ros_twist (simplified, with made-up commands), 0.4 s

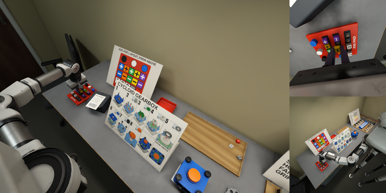R 555 551 71, 0 19 -98, -100 0 0, 17. Base. Camera 336 -193 727, 53 42 -74, 64 -77 2

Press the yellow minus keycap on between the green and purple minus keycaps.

twist: {linear: {x: 0.001, y: 0.001, z: -0.018}, angular: {x: 0.00, y: 0.00, z: 0.00}}
gripper: {position: 0.009}
cmd_vel: {linear: {x: 0.000, y: 0.000}, angular: {z: 0.000}}
